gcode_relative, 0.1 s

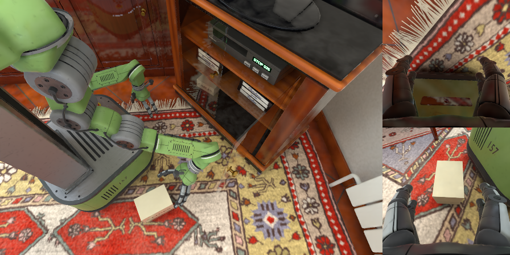R 113 -418 181, -72 22 -66, 29 96 0, 126, tips 18 -74 147, 18 74 147, -18 74 147, -18 -74 147. L 332 6 173, -6 0 -100, 3 -100 0, 126, tips 18 74 147, 18 -74 147, -18 -74 147, -18 74 147. Camera 22 -642 1067, 37 35 -86, 67 -74 -2

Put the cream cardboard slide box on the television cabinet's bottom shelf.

T1 G91 G1 X-0.7 Y0.2 Z-6.4
T2 G91 G1 X-0.3 Y0.4 Z-5.5
